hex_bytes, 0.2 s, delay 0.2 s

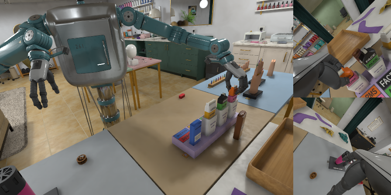R -382 215 500, 0 100 0, 12 0 -99, 96, tips 15 -12 123, 21 106 124, 4 106 125. L 386 337 659, 0 100 -1, -58 1 81, 18, tips 15 -31 124, 20 -64 125, 5 -64 124. Base. Camera 1316, -5 45 89, 99 10 0

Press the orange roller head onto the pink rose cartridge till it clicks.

8008008008008008000008008008008008008008008008007FC802863800800800F7B800800800800800800800800800800800800
